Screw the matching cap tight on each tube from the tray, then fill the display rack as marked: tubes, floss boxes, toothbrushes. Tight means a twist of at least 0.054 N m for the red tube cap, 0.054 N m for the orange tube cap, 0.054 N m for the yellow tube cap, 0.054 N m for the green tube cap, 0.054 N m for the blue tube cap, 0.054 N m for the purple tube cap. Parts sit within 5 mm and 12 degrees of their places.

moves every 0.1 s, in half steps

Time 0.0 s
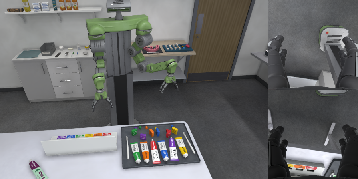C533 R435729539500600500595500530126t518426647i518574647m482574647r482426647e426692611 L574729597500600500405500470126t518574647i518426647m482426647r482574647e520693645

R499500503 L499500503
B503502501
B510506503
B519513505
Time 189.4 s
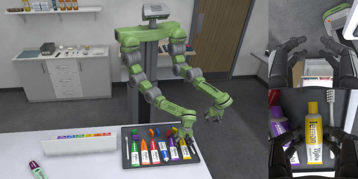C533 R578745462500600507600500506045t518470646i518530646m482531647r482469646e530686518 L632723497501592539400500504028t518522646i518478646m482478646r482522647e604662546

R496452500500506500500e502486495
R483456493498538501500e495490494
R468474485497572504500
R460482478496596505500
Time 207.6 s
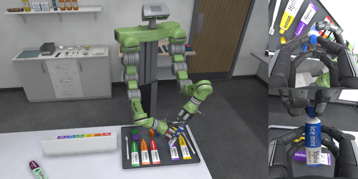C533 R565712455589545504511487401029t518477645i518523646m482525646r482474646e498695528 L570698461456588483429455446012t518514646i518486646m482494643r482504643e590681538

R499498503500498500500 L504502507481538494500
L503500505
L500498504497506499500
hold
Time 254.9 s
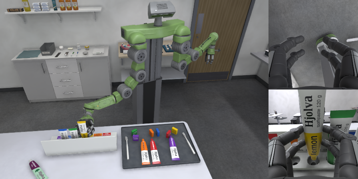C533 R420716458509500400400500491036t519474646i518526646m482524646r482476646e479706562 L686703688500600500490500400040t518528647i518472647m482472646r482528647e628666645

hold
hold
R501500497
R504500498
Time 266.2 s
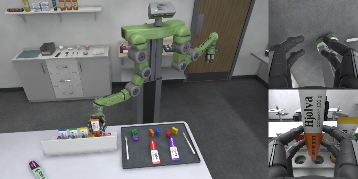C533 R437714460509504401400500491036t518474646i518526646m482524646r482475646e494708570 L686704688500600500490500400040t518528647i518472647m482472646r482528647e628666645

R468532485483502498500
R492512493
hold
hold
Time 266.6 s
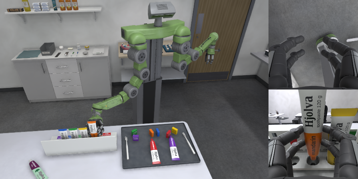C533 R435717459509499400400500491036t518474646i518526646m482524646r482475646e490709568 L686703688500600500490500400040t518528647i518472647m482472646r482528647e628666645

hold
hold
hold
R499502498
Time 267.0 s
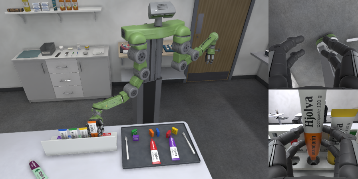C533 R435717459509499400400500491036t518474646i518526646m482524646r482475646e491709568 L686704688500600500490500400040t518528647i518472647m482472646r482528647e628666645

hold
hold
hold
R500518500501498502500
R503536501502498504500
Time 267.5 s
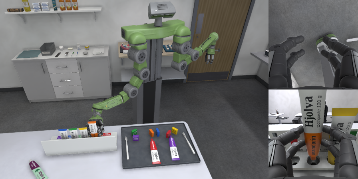C533 R435718459509500400400500491036t518474646i518526646m482524646r482475646e490710567 L686704688500600500490500400040t518528647i518472647m482472646r482528647e628666645

R500540500
R499534498
R498528501
R498520501
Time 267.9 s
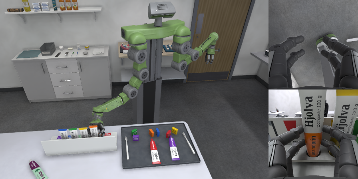C533 R436726459510500400400498490036t518474646i518526646m482524646r482475646e490711567 L686703688500600500490500400040t518528647i518472647m482472646r482528647e628666645

R500514500
R500512500
hold
hold
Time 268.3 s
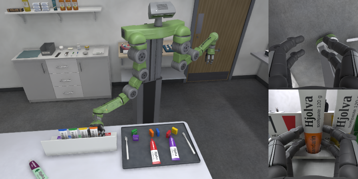C533 R436729459510500400400499490036t518474646i518526646m482524646r482475646e489711567 L686704688500600500490500400040t518528647i518472647m482472646r482528647e628666645

hold
hold
R500500500500498500500t500510497i500486496m500488497r500512497
Rt500503499i500495499m500496499r500504499
Rt500499500i500501500m500501500r500499500
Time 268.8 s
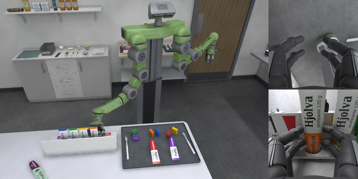C533 R436728459510500401401498490037t518474646i518526646m482524646r482475646e489711566 L686704688500600500490500400040t518528647i518472647m482472646r482528647e628666645

Rt500499500i500501500m500501500r500499500
Rt500498500i500502500m500502500r500498500
Rt500498500i500502500m500502500r500498500
Rt500497500i500502500m500502500r500497500
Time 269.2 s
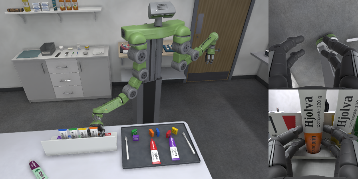C533 R436729459510500401401498490042t518471646i518529646m482526646r482472646e489711566 L686704688500600500490500400040t518528647i518472647m482472646r482528647e628666645

Rt500499500r500498500
R500500500500502500500t500499500m500503500r500498500
Ri500501500
hold
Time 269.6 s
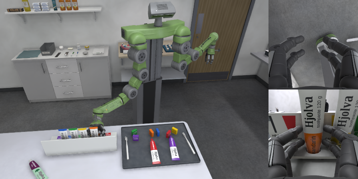C533 R436729459510500400400498490044t518469646i518530647m482529646r482470646e489711567 L686704688500600500490500400040t518528647i518472647m482472646r482528647e628666645

Rm500502500
hold
R497500504
R496500527
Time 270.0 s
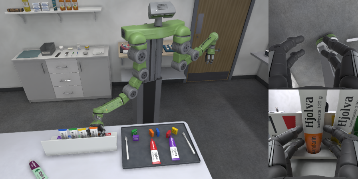C533 R436729459510500400400498490045t518469646i518531647m482531646r482470646e489711567 L686704688500600500490500400040t518528647i518472647m482472646r482528647e628666645

R497496551
R521474554513498500500
R550446540529494499500t500498500i500502500m500502500r500497500
R578428516541490497500
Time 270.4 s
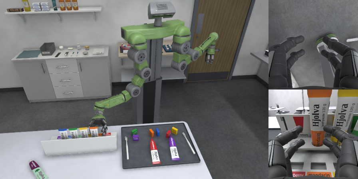C533 R440723469511510401401500489046t518469646i518531647m482531646r482469646e497710573 L686703688500600500490500400040t518528647i518472647m482472646r482528647e628666645

R599426496552488496500t500498500i500502500
R604438483558486495500
R601454477561484496500
R599472474563482499500
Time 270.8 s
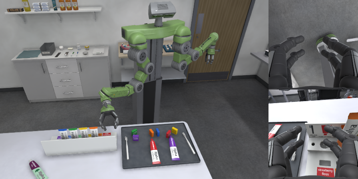C533 R462711467521548415402509481049t518467646i518532646m482532646r482467646e500701574 L687704688500600500490500400040t518528647i518472647m482472646r482528647e628666645

R600484471562484502500
R602496470562488506500
R602508470562490511500
R602520470559492515500
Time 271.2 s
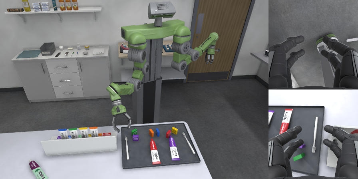C533 R484712462524581447403514478049t518467646i518533646m482532646r482467646e497690561 L686704688500600500490500400040t518528647i518472647m482472646r482528647e628666645

R602530470558498517500
R602542470557502520500e529454399
R603550469557506523500e541454391
R606560470552508523500
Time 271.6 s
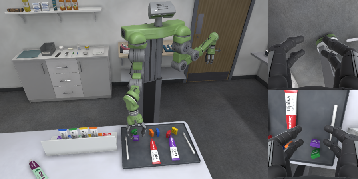C533 R506721457510599486402508483049t518467646i518533646m482533646r482467646e503680539 L686704688500600500490500400040t518528647i518472647m482472646r482528647e628665645

R609564471546510519500
R601556477527508513500
R588540484509506504500
R554522492500504500500
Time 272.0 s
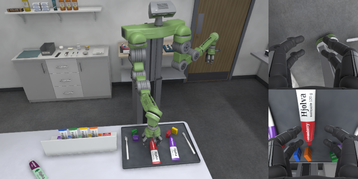C533 R527733452499600509401500490049t518467646i518533646m482533646r482467646e514672523 L687704688500600500490500400040t518528647i518472647m482472646r482528647e628665645

R517506498
hold
hold
hold
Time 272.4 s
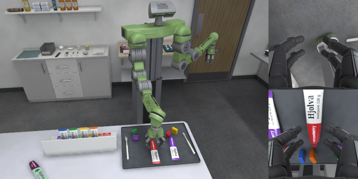C533 R530733452499600508400500491049t518467646i518533646m482533646r482467646e515673522 L686704688500600500490500400040t518528647i518472647m482472646r482528647e628665645

hold
hold
R496498502
hold
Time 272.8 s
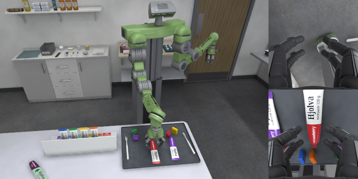C533 R530734451499600508400500491049t518467646i518533646m482533646r482467646e515673522 L687704688500600500490500400040t518528647i518472647m482472646r482528647e628665645

hold
R496500502
hold
R496510502
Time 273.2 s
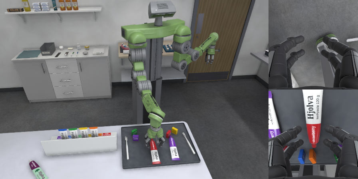C533 R529734452500600508400500491049t518467646i518533646m482533646r482467646e515673522 L686704688500600500490500400040t518528647i518472647m482472646r482528647e628665645

R496532502500498500500
R496546502
R496542502
R496530502
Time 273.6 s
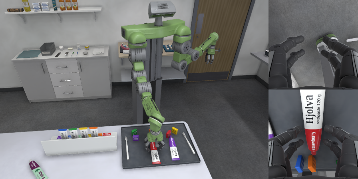C533 R529742452499600509401500490049t518467646i518533646m482533646r482467646e515676522 L687704688500600500490500400040t518528647i518472647m482472646r482528647e628665645

R498520501
R498514501t500505500i500495500m500496500r500504500
Rt500510500m500490500r500510500
R496502502t500505500i500495500m500495500
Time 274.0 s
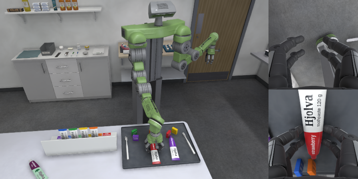C533 R529745452499600508401500490040t518473647i518529647m482527646r482472646e515678522 L686704688500600500490500400040t518528647i518472647m482472646r482528647e628665645

R498500501t500505500i500495500m500496500r500504500
Rt500502500i500498500
Rt500507498i500491498m500491498r500507498
Rt500512497i500484496m500485496r500515496
Rt500514496i500481494m500482495r500517495
Rt500513496
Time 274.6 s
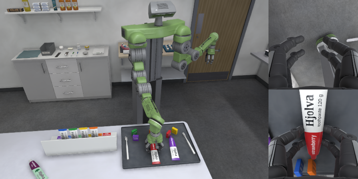C533 R529745452499600508401500490036t518475647i518527646m482525646r482476646e515678522 L687704688500600500490500400040t518528647i518472647m482472646r482528647e628665645

R497498504
hold
hold
hold
R498478501
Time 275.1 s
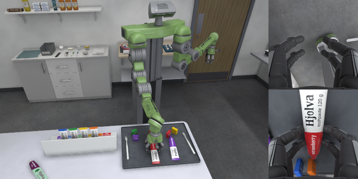C533 R529745452499600508401500490036t518475647i518527646m482525646r482476646e515678522 L686704688500600500490500400040t518528647i518472647m482472646r482528647e628665645

R492454502
R464438500
R431432502
R408430505500502500500
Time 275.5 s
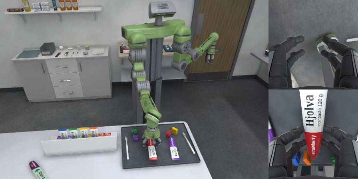C533 R522733452499600508401500490036t518475647i518527646m482525646r482476646e512673524 L687704688500600500490500400040t518528647i518472647m482472646r482528647e628665645

R393428506e458476506
R386432509501500502500
R386436509498500501500
R394448512484500499500
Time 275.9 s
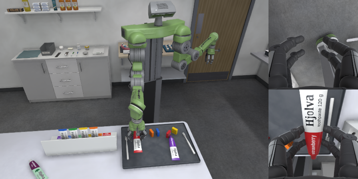C533 R499719454499600507400500490036t518475647i518527646m482525646r482476646e502668526 L686703688500600500490500400040t518528647i518472647m482472646r482528647e628665645

R403458516468500499500
R418468520453500497500
R433476519444500495500
R444486518441500494500
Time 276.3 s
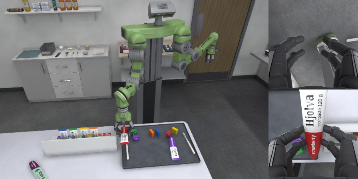C533 R481712456502597475400500491036t518475647i518527646m482525646r482476646e496678542 L686703688500600500490500400040t518528647i518472647m482472646r482528647e628665645

R447490516442500496500
R449494515439500495500
R451496514439500495500
R452500516439500495500
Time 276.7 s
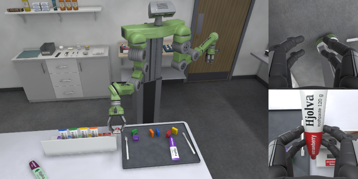C533 R471710458505576435400499491036t518475647i518527646m482525646r482476646e497692563 L686704688500600500490500400040t518528647i518472647m482472646r482528647e628665645

R452502516438500494500
R450508517438500494500
R449514515438500494500
R447522516438500494500
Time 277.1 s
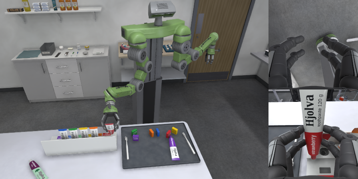C533 R461710461508540409400499491036t518475646i518527646m482525646r482476646e503702576 L686704688500600500490500400040t518528647i518472647m482472646r482528647e628665645

R448530513441500494500
R457538500448502495500
R466542486460502496500
R480530488477500498500
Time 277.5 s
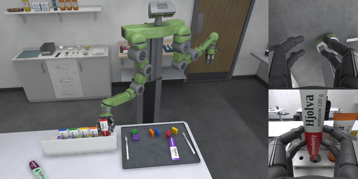C533 R452716462508504400400499492036t518475646i518527646m482525646r482476646e502710576 L686704688500600500490500400040t518528647i518472647m482472646r482528647e628665645

Re495516494 Le500498500
hold
hold
hold
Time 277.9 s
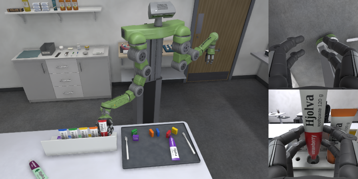C533 R451717461509500400400499491036t518475646i518527646m482525646r482476646e502712576 L686703688500600500490500401040t518528647i518472647m482472646r482528647e628665645

hold
R499502498
R500502496
hold
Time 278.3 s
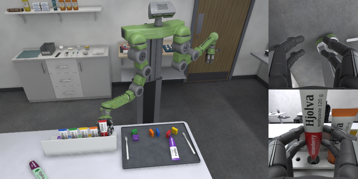C533 R451717461509500400400499491036t518475646i518527646m482525646r482476646e502712575 L686704688500600500490500400040t518528647i518472647m482472646r482528647e628665645

hold
hold
R500518500502500499500
R500538500503500501500
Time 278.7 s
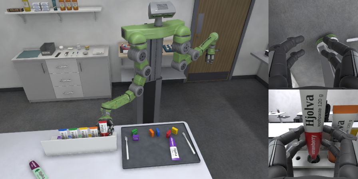C533 R451720461509501400400499491036t518475646i518527646m482525646r482476646e502712575 L686704688500600500490500400040t518528647i518472647m482472646r482528647e628665645

R499544498
R499536498
R500530500
R498522501
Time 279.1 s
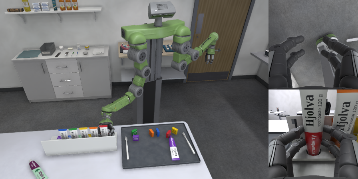C533 R451727460509501400400499491036t518475646i518527646m482525646r482476646e501713575 L686704688500600500490500400040t518528647i518472647m482472646r482528647e628665645

R498516501
R498510501
R500506500502500499500
hold
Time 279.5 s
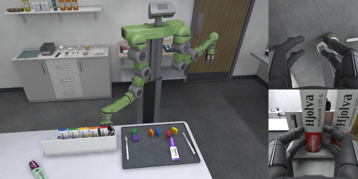C533 R451729460509502400400499491036t518475646i518527646m482525646r482476646e501714575 L686704688500600500490500400040t518528647i518472647m482472646r482528647e628665645

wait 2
Rt500507498i500491498m500492498r500508498
R497500499500498500500t501500500i500499500m500499500r500501500
Rt500499500i500501500m500501500r500499500
Rt500498500i500501500m500501500r500498500
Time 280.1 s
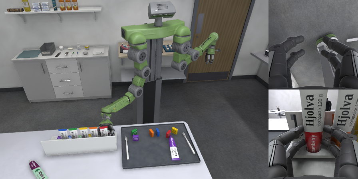C533 R451729460510502400400499490039t519473647i518529647m482526646r482475646e500714574 L686704688500600500490500400040t518528647i518472647m482472646r482528647e628665645

Rt500498500i500502500m500502500r500498500
Rt500498500i500502500m500502500r500498500
R500500500t500497500i500503500m500503500r500497500
R500500500500502500500i500502500r500497500
